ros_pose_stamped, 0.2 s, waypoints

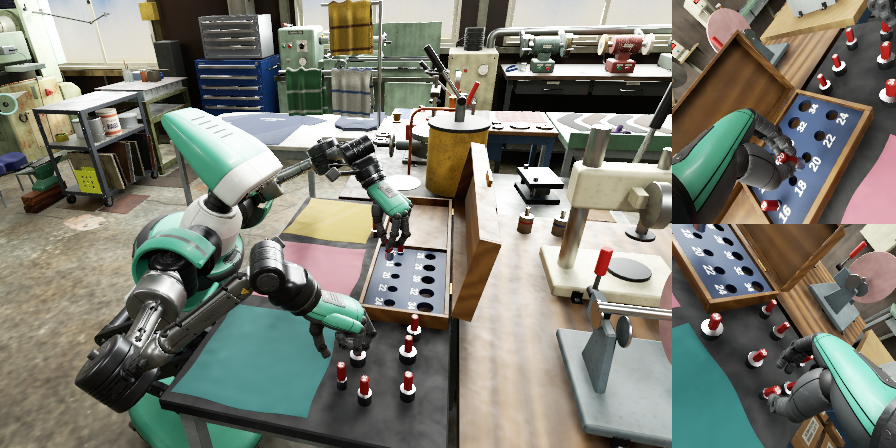R 546 -409 82, 0 0 -100, 92 39 0, 36, tips 15 21 124, 24 72 125, 7 72 125, -10 40 66, -21 39 59. L 610 -95 108, 2 -4 -100, -82 57 -4, 5, tips 14 -34 124, 24 -52 125, 6 -57 125, -10 -43 56, -22 -42 51. Base. Camera 643 -932 606, -16 87 -47, 99 16 -3
right_pose: {position: {x: 0.5464, y: -0.4087, z: 0.0816}, orientation: {x: 0.551, y: 0.834, z: 0.000, w: 0.001}}
right_gripper: {position: 0.0359}
right_thumb: {thumb_x: 0.0153, thumb_y: 0.0212, thumb_z: 0.1241}
right_index: {index_x: 0.0237, index_y: 0.0720, index_z: 0.1248}
right_middle: {middle_x: 0.0065, middle_y: 0.0723, middle_z: 0.1253}
right_ring: {ring_x: -0.0096, ring_y: 0.0403, ring_z: 0.0659}
right_little: {little_x: -0.0214, little_y: 0.0391, little_z: 0.0593}
left_pose: {position: {x: 0.6100, y: -0.0948, z: 0.1082}, orientation: {x: -0.463, y: 0.886, z: -0.023, w: 0.000}}
left_gripper: {position: 0.0053}
left_thumb: {thumb_x: 0.0137, thumb_y: -0.0342, thumb_z: 0.1240}
left_index: {index_x: 0.0236, index_y: -0.0519, index_z: 0.1250}
left_middle: {middle_x: 0.0057, middle_y: -0.0570, middle_z: 0.1248}
left_ring: {ring_x: -0.0100, ring_y: -0.0432, ring_z: 0.0561}
left_little: {little_x: -0.0217, little_y: -0.0417, little_z: 0.0508}
base: {forward: 0.0000, left: 0.0000, turn_left: 0.000}

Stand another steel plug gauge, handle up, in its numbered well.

right_pose: {position: {x: 0.5460, y: -0.4188, z: 0.0564}, orientation: {x: 0.551, y: 0.834, z: -0.001, w: 0.002}}
right_gripper: {position: 0.0358}
right_thumb: {thumb_x: 0.0154, thumb_y: 0.0211, thumb_z: 0.1241}
right_index: {index_x: 0.0237, index_y: 0.0721, index_z: 0.1248}
right_middle: {middle_x: 0.0065, middle_y: 0.0720, middle_z: 0.1252}
right_ring: {ring_x: -0.0097, ring_y: 0.0403, ring_z: 0.0655}
right_little: {little_x: -0.0210, little_y: 0.0390, little_z: 0.0589}
left_pose: {position: {x: 0.6252, y: -0.1106, z: 0.0850}, orientation: {x: -0.456, y: 0.890, z: -0.023, w: 0.001}}
left_gripper: {position: 0.0000}
left_thumb: {thumb_x: 0.0148, thumb_y: -0.0473, thumb_z: 0.1197}
left_index: {index_x: 0.0218, index_y: -0.0468, index_z: 0.1237}
left_middle: {middle_x: 0.0053, middle_y: -0.0495, middle_z: 0.1213}
left_ring: {ring_x: -0.0101, ring_y: -0.0435, ring_z: 0.0559}
left_little: {little_x: -0.0209, little_y: -0.0409, little_z: 0.0516}
